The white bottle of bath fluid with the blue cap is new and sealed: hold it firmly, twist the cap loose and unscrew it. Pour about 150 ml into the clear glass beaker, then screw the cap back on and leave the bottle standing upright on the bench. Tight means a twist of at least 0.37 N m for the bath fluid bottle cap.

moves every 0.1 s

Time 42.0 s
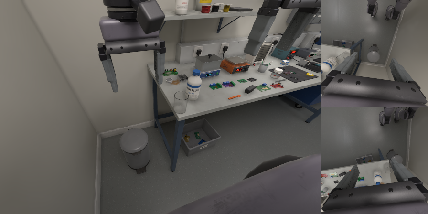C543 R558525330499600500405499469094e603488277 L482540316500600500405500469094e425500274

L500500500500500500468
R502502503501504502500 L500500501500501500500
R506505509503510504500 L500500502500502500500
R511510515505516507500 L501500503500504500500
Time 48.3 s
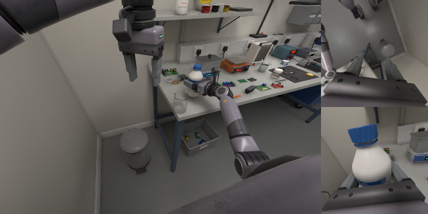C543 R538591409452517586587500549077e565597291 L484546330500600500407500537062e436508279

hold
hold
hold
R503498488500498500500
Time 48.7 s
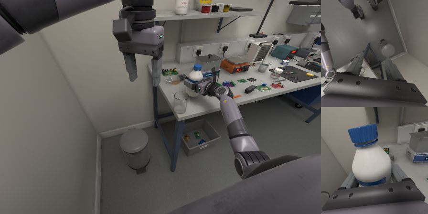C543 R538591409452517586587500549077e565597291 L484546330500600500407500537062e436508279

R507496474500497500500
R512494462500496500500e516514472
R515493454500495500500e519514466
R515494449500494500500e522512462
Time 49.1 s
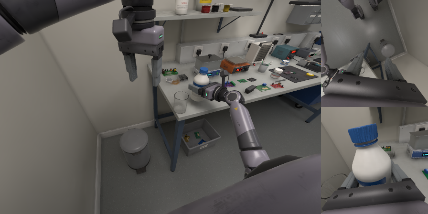C543 R543589394447518583584501554077e571602280 L484546330500600500407500537062e436508279

R511496448501493500500e521510460
R503498448501493500500e515509459
R495499448500494500500
R483500451500494500500
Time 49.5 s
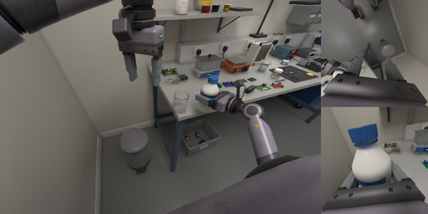C543 R545588371440517578579500561077e578606261 L484546330500600500407500537062e436508279

R473500454500493500500
R464500459500493500500
R459500465500494500500
R455500470500494500500e480505483
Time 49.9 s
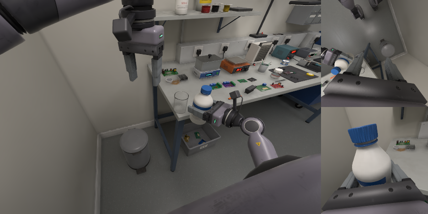C543 R530589353433518572573500568077e575608248 L484546330500600500407500537062e436508279

R452500475500493501500
R450500479500493501500
R450500481500494500500
R449499482500494500500
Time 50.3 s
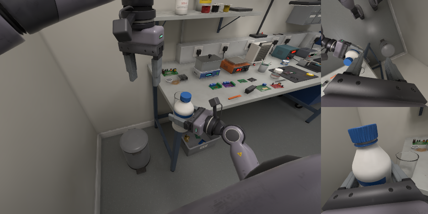C543 R508589344426517565566500575077e565610245 L484546330500600500407500537062e436508279

R448499483500494500500 L500502500
R450500483500494500500 L500510500
R452500483500494500500 L500519500
R461500487500495500500 L500525500
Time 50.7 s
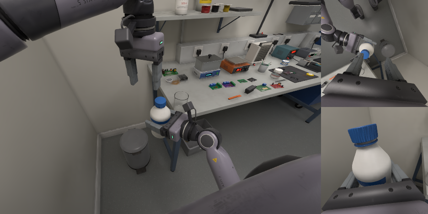C543 R485590337421517558559500581077e553611244 L484550330500600500407500537062e434510280

R472500490500496500500e495501505 L500526500
R486500495e503501506 L500516500
L500505499
R500499499 L500500499
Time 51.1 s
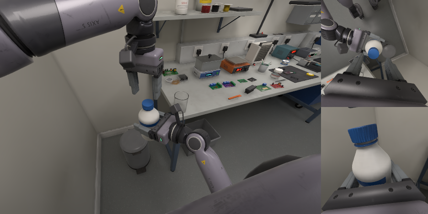C543 R478590334419517556556500583077e552611246 L484558330500600500407500537062e432513281

hold
L501501500
L501509499
L501517497
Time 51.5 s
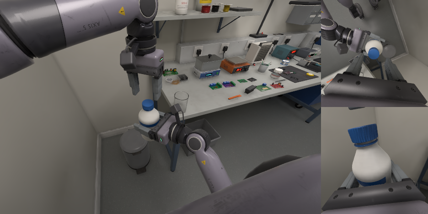C543 R478590334419517556556500583077e552611246 L485559330500600500407500537062e432514281

R500499500 L501519497
L501517499
L501514499
L500511499
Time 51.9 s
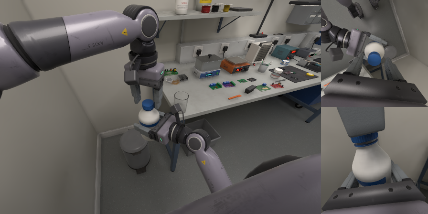C543 R478590334419517556556500583077e552611245 L485567329500600500407500537062e430518282

L500506500
hold
hold
L500500500500500500460
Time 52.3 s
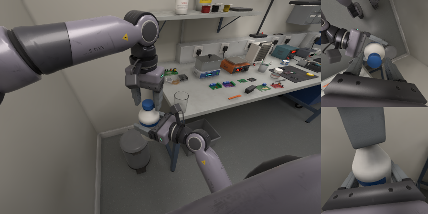C543 R478590334419517556556500583077e552611245 L485569329500600500407500537062e430518282

L500500500500500500460
L500500499500500500460
hold
L500499500500500500460
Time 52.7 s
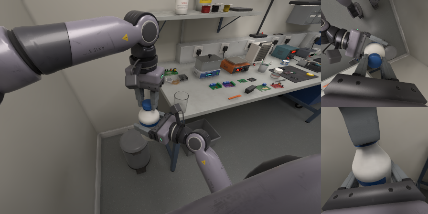C543 R478590334419517556556500583077e552611245 L485569329500600500407500537036e430518282

L500499500500500500490
L500500500500498500490
L500500500500488500490
L500499500500475500500
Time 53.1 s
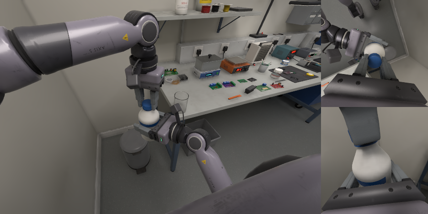C543 R477590334418517554555500584077e553611246 L485569329500600499405500531036e430518282

L500499501501460500500
R501499501501504500500 L500499500500448500500e501492498
L500499500500444500500
R500499499500501500500 L500499500500444500500
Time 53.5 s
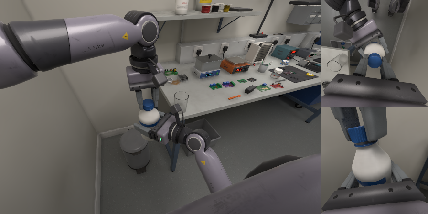C543 R478590334419517556557500582077e551611245 L485569329500600500407500462036e430516282

L500499500500445500500
L500499500500445500500
L500499500500445500500
L500499500500445500500
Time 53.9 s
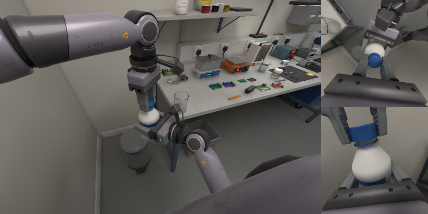C543 R478590334419518556557501582077e551611245 L485568329500600500467500406036e431514281

L500499500500445500500e503491497
L500498500500445500500
L500498500500445500500
L500499500500445500500
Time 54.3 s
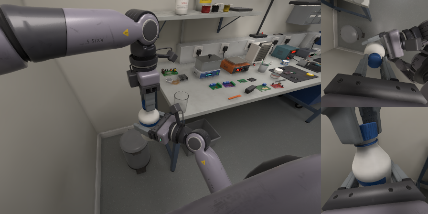C543 R478590334419518556557500582077e551611245 L485568329500600500548500412036e432510280

L500499500500445500500
L501498500500445500500
L501498500500445499500e505490496
L500498500500445499500
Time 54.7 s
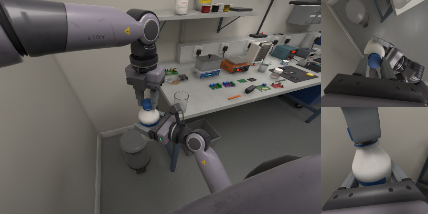C543 R478590334419518556557500582077e551611245 L485568329500600500597500477036e434507278

L500498500500445499500
L501498500500445499500
L501498500500446500500
L501498500500445500500
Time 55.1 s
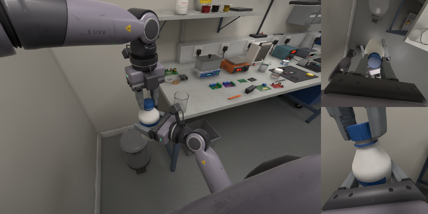C543 R478589334419517556557500582077e551611245 L485568329499600500583501556036e436503277

L501498500500445499500
L500498500501445499500
L500498500501445499500e501494497
L501497500500449499500
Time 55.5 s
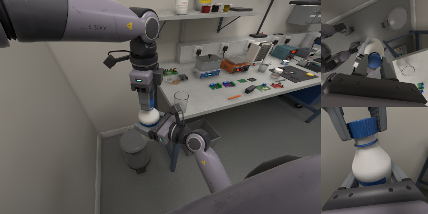C543 R478590334419517556557500582077e551611245 L485567329500600501513499599036e438500275

L500497500499469500500
L500496500
hold
L500499499500500500500
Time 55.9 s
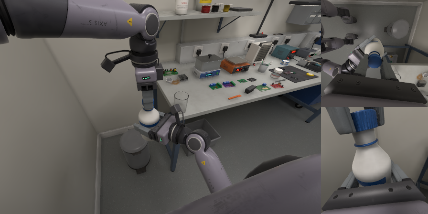C543 R478590334419517556557500582077e551611245 L485566329500600500485500599036e439500275

hold
hold
R500499500500499500500 L500490500e498499499
R502498501 L500479500e496499499
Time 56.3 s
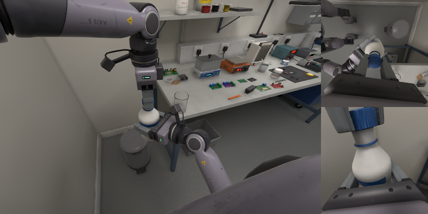C543 R478590334419517556556500583077e552611245 L485564329500600500485500599036e439499274

R508494508 L499470500
R515489517501500499500 L499465500e502495497
R523484527503501497500 L501468499e501497498
R529480533506503495500 L500477499
